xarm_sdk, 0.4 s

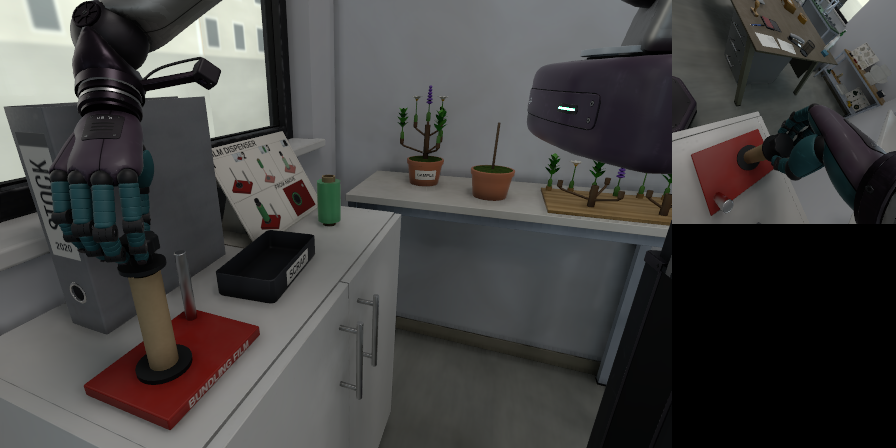R 574 149 184, 0 1 -100, -43 90 0, 33, tips 14 23 124, 22 71 126, 4 71 125, -13 66 122, -28 69 109. Base. Camera 293 467 344, 19 -91 -36, -98 -19 -1
arm.set_servo_cartesian([574.0, 148.7, 183.9, 179.8, 0.4, -154.4])
arm.set_gripper_position(296)
arm.move_thumb(14.1, 22.7, 123.9)
arm.move_index(21.8, 71.3, 125.6)
arm.move_middle(3.5, 70.9, 124.9)
arm.move_ring(-12.7, 66.3, 121.6)
arm.move_little(-27.6, 68.7, 108.8)
base.move(0.0, 0.0, 0.0)

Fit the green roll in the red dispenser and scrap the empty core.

arm.set_servo_cartesian([573.3, 148.0, 187.6, 179.7, -0.2, -139.7])
arm.set_gripper_position(164)
arm.move_thumb(18.1, 54.7, 113.0)
arm.move_index(20.9, 51.6, 120.1)
arm.move_middle(4.2, 62.7, 122.3)
arm.move_ring(-12.7, 66.2, 121.6)
arm.move_little(-27.6, 68.5, 108.8)
base.move(0.0, -0.1, 0.0)
